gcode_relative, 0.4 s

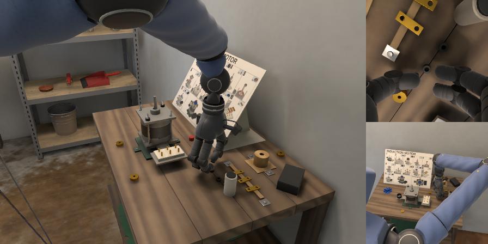R 781 -239 24, -1 0 -100, -83 -56 1, 19, tips 0 -22 158, 15 20 160, -15 20 160. Base. Camera 481 -881 542, 28 84 -47, 95 -31 0

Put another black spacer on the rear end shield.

G91 G1 X-0.1 Y0.9 Z-14.8 A0.0 B0.0 C0.0 S8.1
M100 (thumb) 0.0 2.7 0.2
M100 (index) 0.0 -6.9 0.0
M100 (middle) 0.0 -6.9 0.0
